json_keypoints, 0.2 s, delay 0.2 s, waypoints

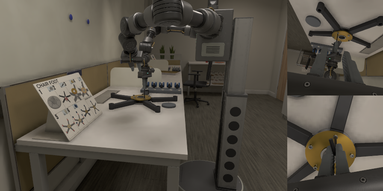R 482 -84 132, -1 0 -100, 41 91 0, 5. L 450 267 306, 0 -71 -71, 100 0 0, 30. Base. Camera 142 1365 429, 23 -94 -24, -97 -24 0
{"right": {"points": [482.7, -83.8, 251.9, 476.8, -95.2, 131.9, 487.3, -72.2, 131.9]}, "left": {"points": [450.2, 351.8, 390.7, 474.7, 266.9, 305.9, 425.0, 266.9, 306.0]}, "base": [0.0, 0.0, 0.000]}

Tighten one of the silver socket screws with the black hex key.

{"right": {"points": [482.7, -83.9, 245.9, 478.0, -92.8, 125.9, 486.1, -74.6, 125.9]}, "left": {"points": [449.7, 351.4, 391.4, 474.7, 267.3, 305.8, 425.0, 267.2, 305.8]}, "base": [-0.1, 0.0, 0.001]}
